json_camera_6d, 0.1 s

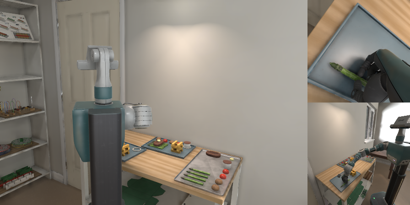R -354 327 1617, -24 97 -2, 59 16 79, 2, tips 18 34 106, 19 57 108, 6 45 65, -10 42 57, -22 41 52. Base. Camera 691, 3 -98 -22
{"arm": {"position": [-0.354, 0.327, 1.617], "rotation": [-0.772, -0.173, 0.612, 0.591, 0.162, 0.791], "gripper": 0.002, "thumb": [0.018, 0.034, 0.106], "index": [0.019, 0.057, 0.108], "middle": [0.006, 0.045, 0.065], "ring": [-0.010, 0.042, 0.057], "little": [-0.022, 0.041, 0.052]}, "base": [0.000, 0.000, 0.000]}

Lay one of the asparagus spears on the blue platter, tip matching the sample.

{"arm": {"position": [-0.354, 0.324, 1.617], "rotation": [-0.772, -0.173, 0.612, 0.591, 0.163, 0.790], "gripper": 0.003, "thumb": [0.018, 0.033, 0.106], "index": [0.019, 0.058, 0.107], "middle": [0.006, 0.045, 0.065], "ring": [-0.010, 0.041, 0.057], "little": [-0.022, 0.041, 0.052]}, "base": [0.000, 0.000, 0.000]}
